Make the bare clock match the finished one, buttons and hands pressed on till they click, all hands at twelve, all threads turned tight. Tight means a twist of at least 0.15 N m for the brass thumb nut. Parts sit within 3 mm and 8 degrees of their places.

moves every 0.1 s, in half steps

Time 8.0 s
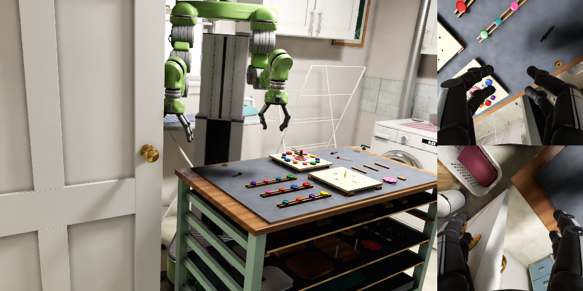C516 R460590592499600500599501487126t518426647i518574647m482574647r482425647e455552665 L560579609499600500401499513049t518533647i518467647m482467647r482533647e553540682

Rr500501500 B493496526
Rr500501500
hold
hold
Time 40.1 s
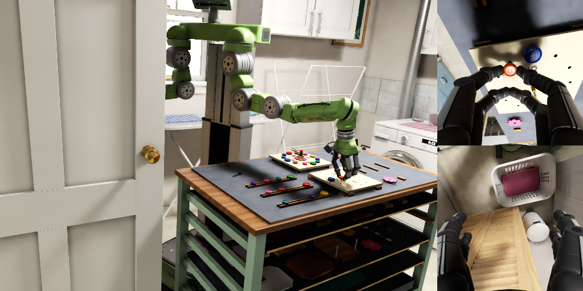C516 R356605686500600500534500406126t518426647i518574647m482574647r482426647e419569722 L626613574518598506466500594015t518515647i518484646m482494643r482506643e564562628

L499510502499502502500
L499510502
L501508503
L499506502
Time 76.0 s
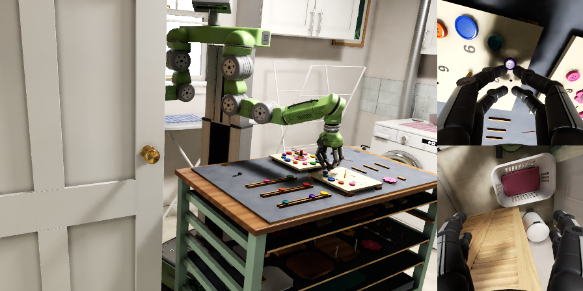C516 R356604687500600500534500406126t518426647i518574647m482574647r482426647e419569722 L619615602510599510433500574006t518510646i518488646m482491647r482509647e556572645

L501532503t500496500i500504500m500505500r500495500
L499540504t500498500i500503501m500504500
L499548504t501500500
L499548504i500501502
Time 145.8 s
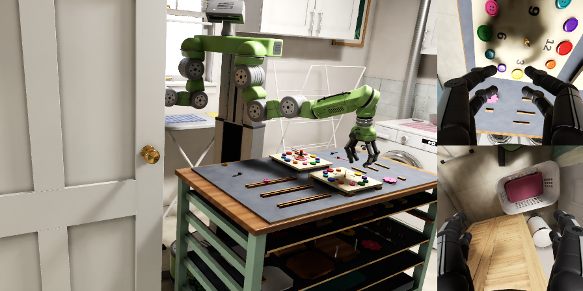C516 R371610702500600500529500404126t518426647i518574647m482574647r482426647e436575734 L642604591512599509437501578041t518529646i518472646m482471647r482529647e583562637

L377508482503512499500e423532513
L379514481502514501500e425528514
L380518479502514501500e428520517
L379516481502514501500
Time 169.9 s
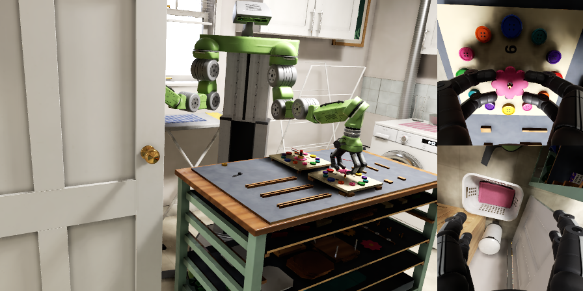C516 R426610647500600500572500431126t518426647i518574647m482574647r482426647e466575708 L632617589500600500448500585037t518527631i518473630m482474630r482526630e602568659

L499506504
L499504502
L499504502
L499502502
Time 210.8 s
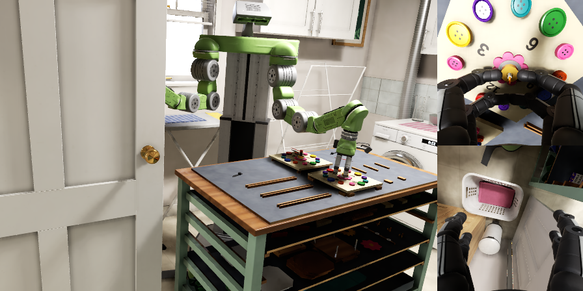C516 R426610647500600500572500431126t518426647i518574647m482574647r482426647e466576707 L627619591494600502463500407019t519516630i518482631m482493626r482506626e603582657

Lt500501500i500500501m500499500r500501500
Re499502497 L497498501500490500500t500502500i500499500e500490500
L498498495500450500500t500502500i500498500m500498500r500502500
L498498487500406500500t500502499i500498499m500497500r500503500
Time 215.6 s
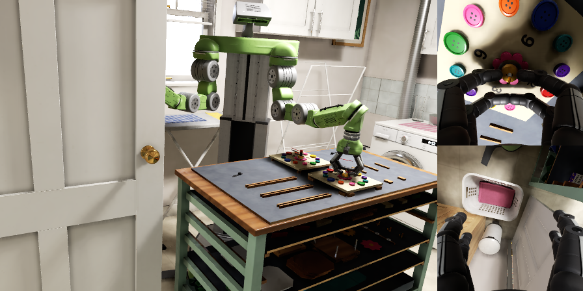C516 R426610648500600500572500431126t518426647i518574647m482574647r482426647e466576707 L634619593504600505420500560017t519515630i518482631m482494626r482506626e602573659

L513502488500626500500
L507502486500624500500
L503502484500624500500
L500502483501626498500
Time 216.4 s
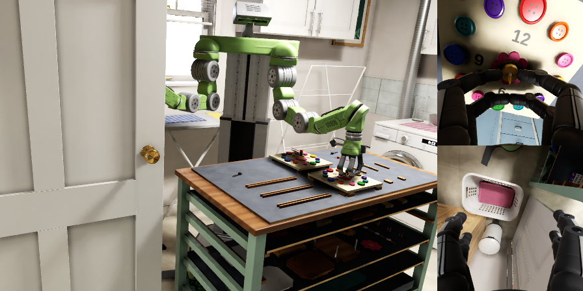C516 R426610647500600500572500431126t518426647i518574647m482574647r482426647e466576707 L635619586504600495575500566017t519516630i518483631m482494626r482506626e604582656

L482502492500624500500
L480502495500624500500
L479502499498626499500e498506499
L480502503498626499500e497498501
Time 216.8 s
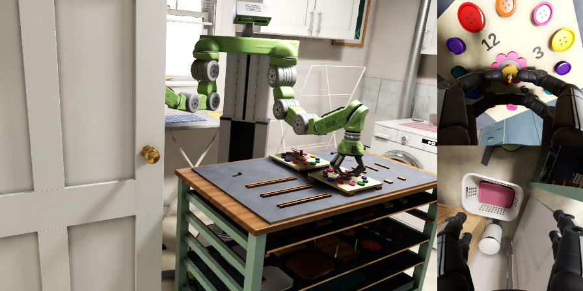C516 R426610648500600500572500431126t518426647i518574647m482574647r482426647e466576707 L631619584499600493599500483017t519516630i518483631m482494626r482506626e604584655

L480502508500624500500
L483502511500624500500
L485502514500624500500
L488502517500624500500
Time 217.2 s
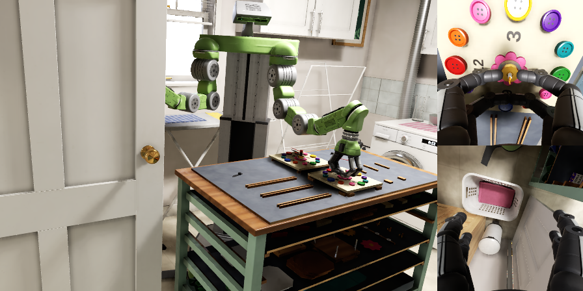C516 R426610648500600500572500431126t518426647i518574647m482574647r482426647e466576707 L628620587495600496549500413017t519516630i518483631m482494626r482506626e603584656

L492502518500624500500
L497502520502624501500
L500502519502616501500
L500502513500574500500
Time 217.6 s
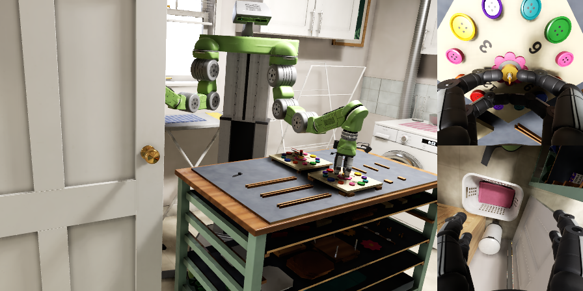C516 R426610648500600500572500431126t518426647i518574647m482574647r482426647e466576707 L627620590494600502469500405017t519516630i518482631m482494626r482506626e603582656

L500502506499530502500
hold
hold
Lt499490495i501517491m500507496r500493496
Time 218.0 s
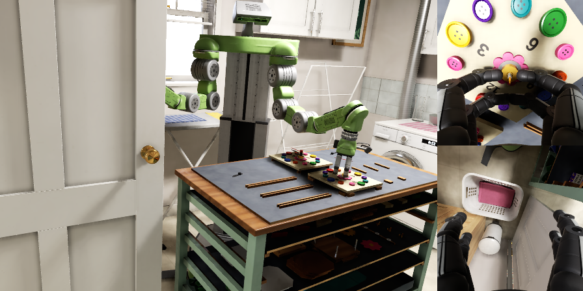C516 R426610648500600500572500431126t518426647i518574647m482574647r482426647e466576707 L627620591494600502463500407017t519516630i518482631m482494626r482506626e603582657

L499500502t500497499i500506498m500502499r500498499
Lt500501500i500500501m500499500r500501500
Re499502497 L497500501500490500500t500502500i500499500e497492501
L498500495500450500500t500503500i500498500m500498500r500502500
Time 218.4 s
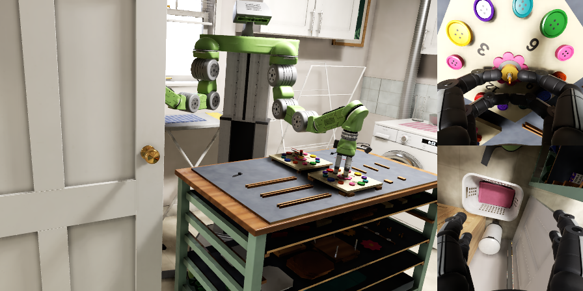C516 R426610647500600500572500431126t518426647i518574647m482574647r482426647e466576707 L627620590493600502469500405020t519517630i518481631m482493626r482507626e603581657

L498500487500406500500t500503500i500498499m500497500r500503500
L502500484500382500500t500505500i500495499m500492501r500508501
L503498484500376500500i500494499m500489503r500511503
L508496488500376500500m500489503r500510503
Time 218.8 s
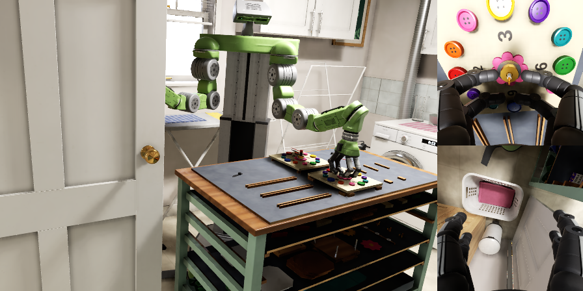C516 R426611647500600500572500431126t518426647i518574647m482574647r482426647e466576707 L627620586494600497550500413030t519522630i518476630m482484628r482515628e603578657

L512496489500376500500i500499500m500492503r500508503
L515496493498378499500i500503500
L517498495498378499500
L517498500500376500500
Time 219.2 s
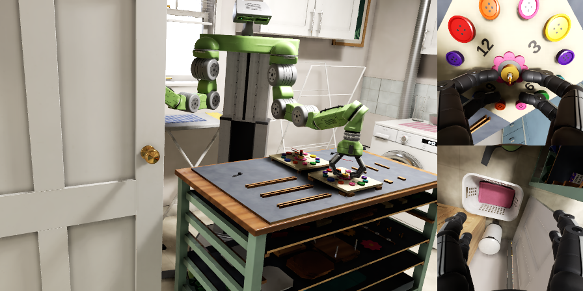C516 R426610647500600500572500431126t518426647i518574647m482574647r482426647e466576707 L631620585499600493599500483030t519523630i518477630m482479630r482521630e602575658

L518498504500376500500r500501501
L516498508500378500500
L515498512500378500500
L512498513500376500500
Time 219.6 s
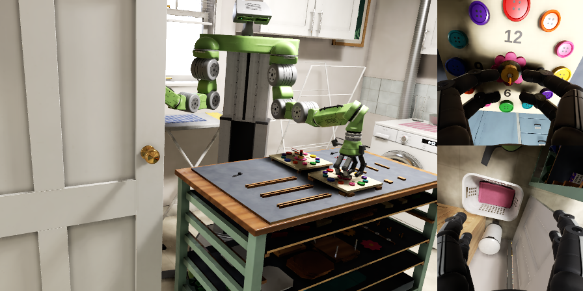C516 R426610647500600500572500431126t518426647i518574647m482574647r482426647e466576707 L635620586504600495575500566029t519523630i518478630m482479630r482522631e602571659

L511498517500376500500
L506498519500378500500e497486501
Re499502497 L503498522500378500500e497496501
L497500520500378500500
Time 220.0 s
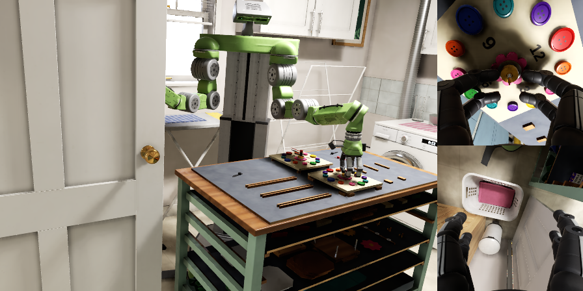C516 R426610647500600500572500431126t518426647i518574647m482574647r482426647e466576707 L636620590507600500497500600029t519523630i518478630m482479630r482522631e602568660

L495498520500376500500e498498499
L492498518500376500500e499504497
L488500517500376500500e499506497
L485498514500376500500e499498497
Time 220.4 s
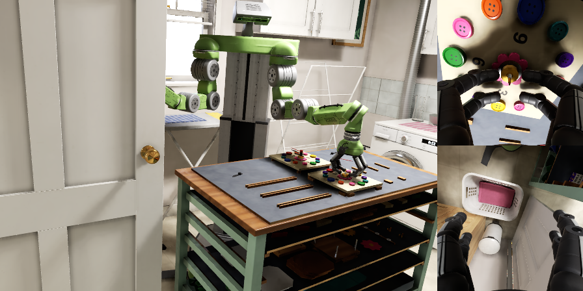C516 R426610647500600500572500431126t518426647i518574647m482574647r482426647e466576707 L634620593504600505421500561029t519523630i518478630m482479630r482522631e602568660

L481498510500376500500e499498497
L481498506500376500500e499498497
L480498502500376500500e499498497
L482498498500376500500e501498496
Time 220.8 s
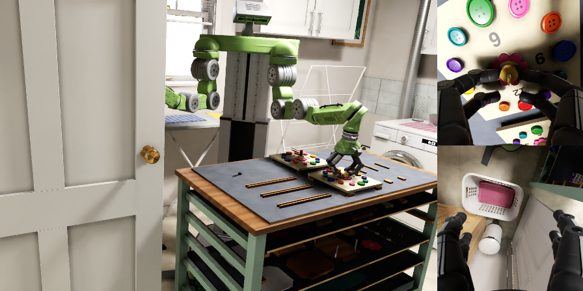C516 R426610647500600500572500431126t518426647i518574647m482574647r482426647e466576707 L630620593499600507403500477029t519523630i518478630m482479630r482522631e602568660

Re499502497 L484498497500384500500e501492498
L490498499500426500500
L496498501500470500500
hold
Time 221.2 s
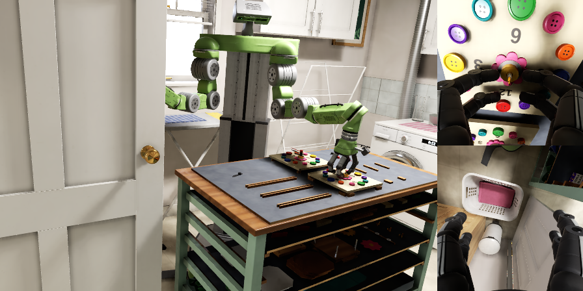C516 R426611647500600500572500431126t518426647i518574647m482574647r482426647e466576707 L628620593496600506422500437029t519523630i518478630m482479630r482522631e601566660

hold
Lt500497501i500502501m500502501r500497500
L499500502t500491501i500508501m500508501r500491500
Lt500497500i500503500m500503500r500497499
Lt500497498i500506497m500505497r500495497
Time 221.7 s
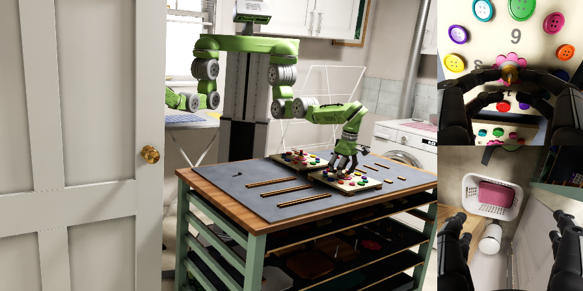C516 R426610647500600500572500431126t518426647i518574647m482574647r482426647e466576707 L628620593496600506422500437022t519518631i518480631m482483631r482517630e602566660

Lt500494495i500512492m500510493r500490493
Lt500489493i500519488m500517489r500483490
Lm500514492r500486492
L499496502498508499500t500487494i500521490m500511496r500489496
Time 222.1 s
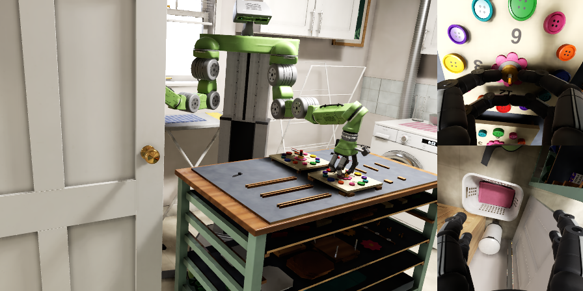C516 R426610647500600500572500431126t518426647i518574647m482574647r482426647e466576707 L628620593496600506422500438019t519517629i518482629m482493624r482507624e602566660

L505496504498550499500
L512496508500594500500t499487494
L517498506500618500500t499487492i500522488m500509495r500491495e503526492
L518500504500624500500
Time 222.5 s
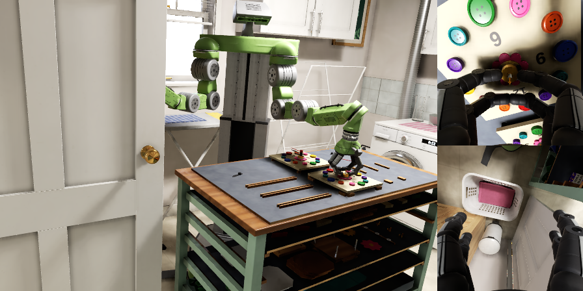C516 R426611648500600500572500431126t518426647i518574647m482574647r482426647e466576707 L631620594500600506400500498019t518516630i518482631m482494626r482506626e602570660

L517500500500624500500
L516500497501624498500
L513500492500626500500
L512500489500624500500
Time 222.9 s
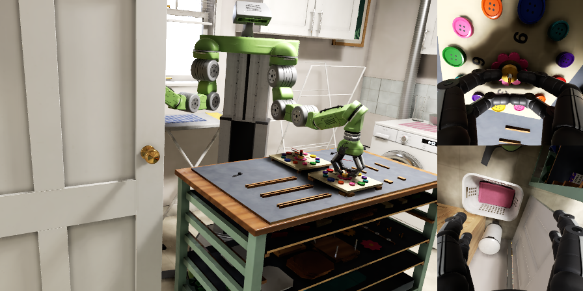C516 R426610647500600500572500431126t518426647i518574647m482574647r482426647e466576707 L635620592505600504436500577018t518516630i518482631m482494626r482506626e602575659

L509500486500624500500
L505500485501624498500
L500500483501624498500
L495500483500624500500
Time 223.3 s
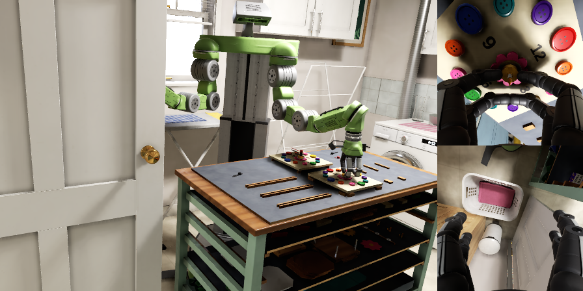C516 R426610647500600500572500431126t518426647i518574647m482574647r482426647e466576707 L636620588507600499519500598018t518516630i518482631m482494626r482506626e603580657

L493500485500624500500
L488500487500624500500
L484500490500622500500
L484500492500624500500
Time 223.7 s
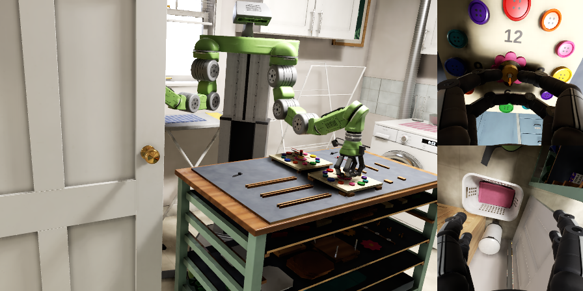C516 R426610647500600500572500431126t518426647i518574647m482574647r482426647e466576707 L634620585503600494588500548018t518516630i518482631m482494626r482506626e604584656

L480500495500624500500
L479500499498624499500e499504497
L480500503498624499500
L480500508500624500500
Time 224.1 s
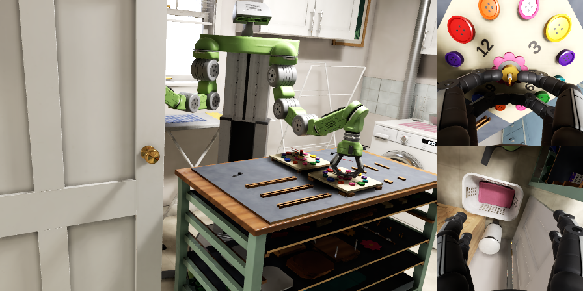C516 R426610648500600500572500431126t518426647i518574647m482574647r482426647e466576707 L630620585498600493592500462018t518516630i518482631m482494626r482506626e604585656

L483500511500624500500
L485500514500622500500i499522487
L488500517500622500500i499522487
L492500518500624500500i499522487
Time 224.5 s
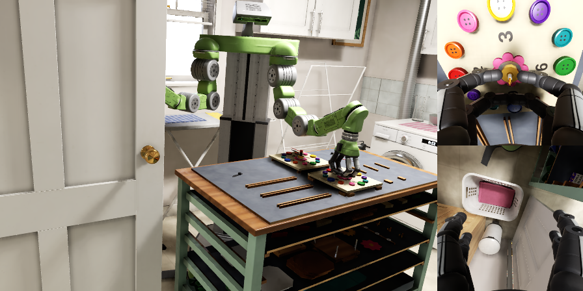C516 R426610648500600500572500431126t518426647i518574647m482574647r482426647e466576707 L627620588494600498529500404018t518516630i518482631m482494626r482506626e603586655

L495500520500624500500i499522487
L500498519500614500500i499522487
L500498513500574500500i498522487
L500498506500530500500i498522486
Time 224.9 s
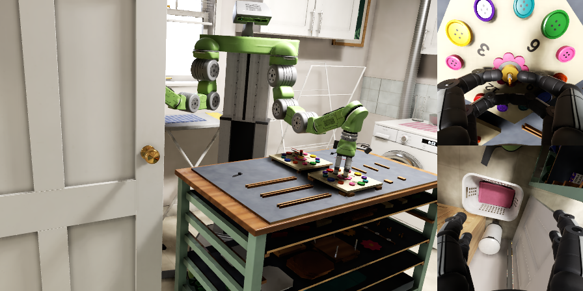C516 R426610647500600500572500431126t518426647i518574647m482574647r482426647e466576707 L627620591494600502464500407018t518516630i518482631m482494626r482506626e603583657

Li498522486
Li498522486
Lt501490495i499517491m500507496r500493496
Lt500497499i499506498m500502499r500497499
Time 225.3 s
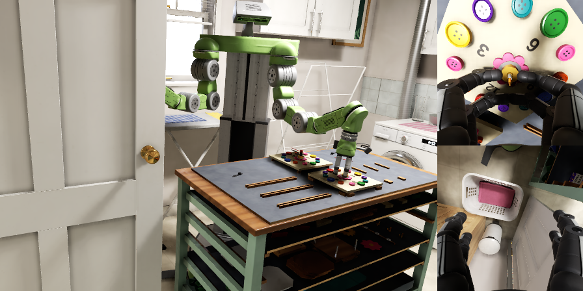C516 R426610647500600500572500431126t518426647i518574647m482574647r482426647e466576707 L627620591494600502464500407018t518516630i518482631m482494626r482506626e603582657

Lt500501500i500500501m500499500r500501500
Lt500502500i500499500
L497498501499492502500t500502500i500498500m500498500r500502500
L498498495499452502500t500503499i500498499m500497500r500503500
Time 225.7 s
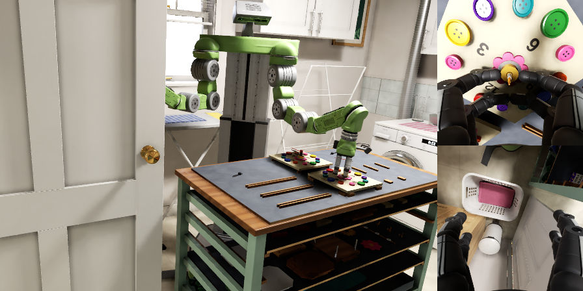C516 R426610647500600500572500431126t518426647i518574647m482574647r482426647e466576707 L627620590493600502469500405023t518518631i518479632m482492626r482508626e603582657

L500498489500408500500t500505500i500495499m500492501r500508501
L501498485500384500500t500504500i500494499m500489503r500511503
L503496484500380500500t500502500i500496499m500489503r500511503
L509498486500380500500i500501500m500492503r500508503
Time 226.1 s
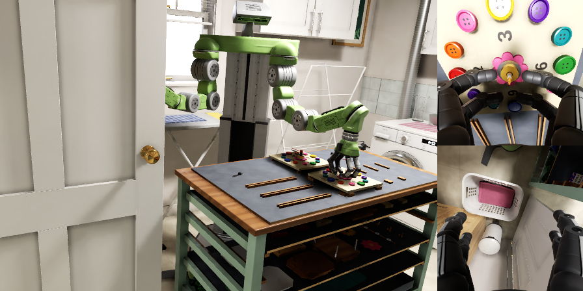C516 R426610647500600500572500431126t518426647i518574647m482574647r482426647e466576707 L627620587494600497548500412032t518523630i518474631m482481629r482518629e603580657

L512498489500380500500i500503500
L513498492500378500500
L515498495500378500500i500502500
L517498500498378499500
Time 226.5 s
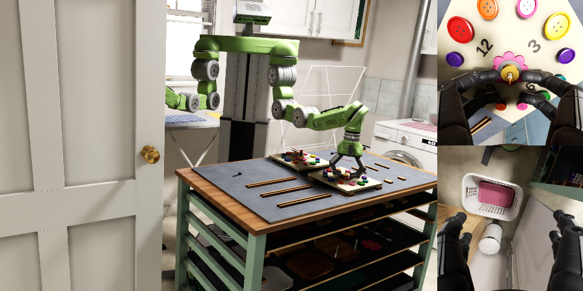C516 R426610647500600500572500431126t518426647i518574647m482574647r482426647e466576707 L631620584498600493598500481029t518523630i518478631m482479630r482521630e603577658

L518498504500380500500
L516498508500380500500
L516498510500380500500
L512498513500380500500
